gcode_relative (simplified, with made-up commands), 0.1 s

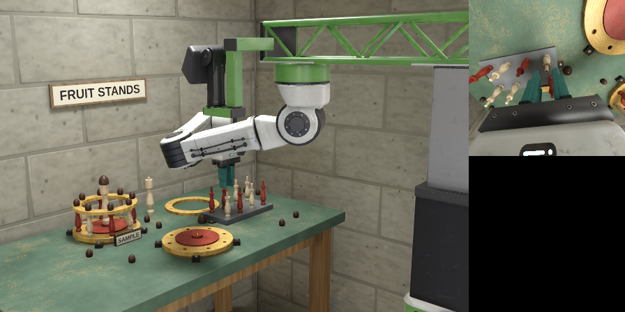R 783 -185 143, 0 0 -100, 0 100 0, 25. Base. Camera -462 1088 625, 67 -71 -21, -73 -69 -1

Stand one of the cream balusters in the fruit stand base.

G91 G1 X-0.2 Y0.0 Z-8.9
